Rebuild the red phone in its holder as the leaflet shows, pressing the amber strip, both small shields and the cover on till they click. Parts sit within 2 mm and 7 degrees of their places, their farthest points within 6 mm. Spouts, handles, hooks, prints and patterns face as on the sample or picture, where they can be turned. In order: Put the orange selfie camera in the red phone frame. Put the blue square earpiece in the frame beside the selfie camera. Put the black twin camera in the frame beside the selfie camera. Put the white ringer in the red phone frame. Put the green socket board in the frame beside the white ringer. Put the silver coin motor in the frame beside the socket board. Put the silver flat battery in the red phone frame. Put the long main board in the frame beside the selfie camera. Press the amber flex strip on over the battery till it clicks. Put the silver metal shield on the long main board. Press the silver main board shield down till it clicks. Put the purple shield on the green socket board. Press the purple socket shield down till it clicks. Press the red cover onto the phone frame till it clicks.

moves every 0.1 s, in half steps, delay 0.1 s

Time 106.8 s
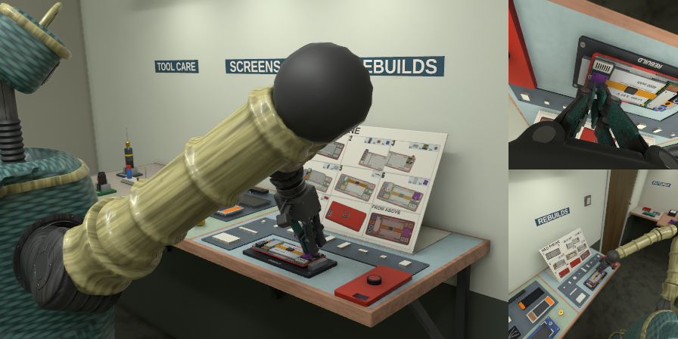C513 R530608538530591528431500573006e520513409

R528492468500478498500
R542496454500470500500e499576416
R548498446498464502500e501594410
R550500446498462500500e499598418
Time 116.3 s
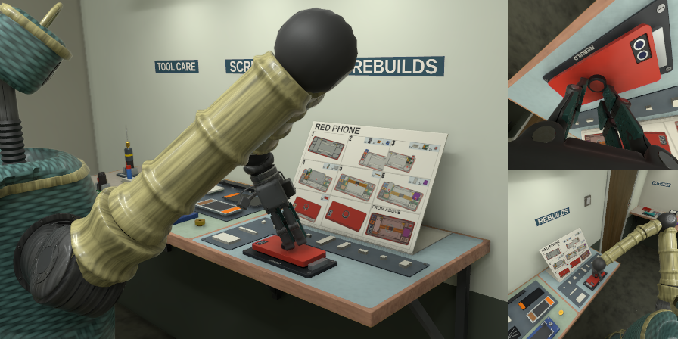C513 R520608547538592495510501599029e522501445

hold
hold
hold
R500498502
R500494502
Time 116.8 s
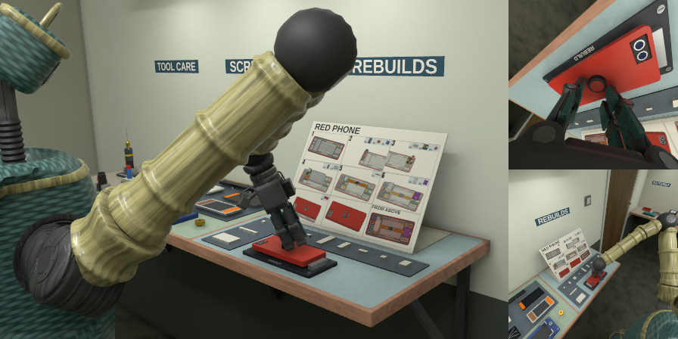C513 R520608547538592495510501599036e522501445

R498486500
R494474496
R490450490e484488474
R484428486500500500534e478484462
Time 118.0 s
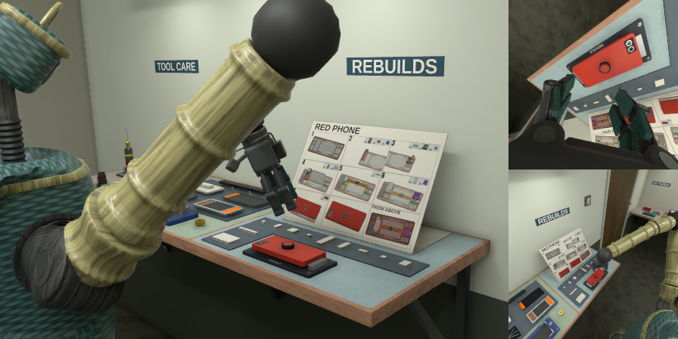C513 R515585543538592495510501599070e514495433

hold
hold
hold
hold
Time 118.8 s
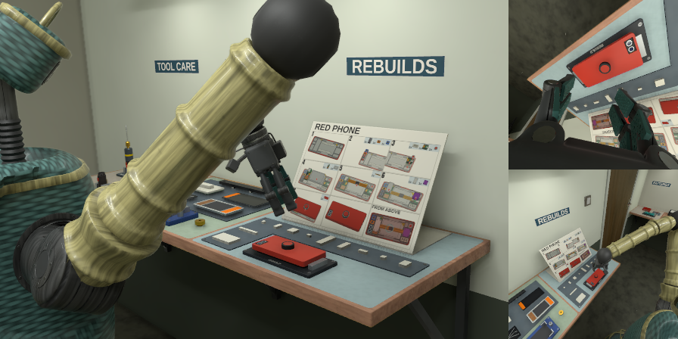C513 R515585543538592495510501599070e514495433

done
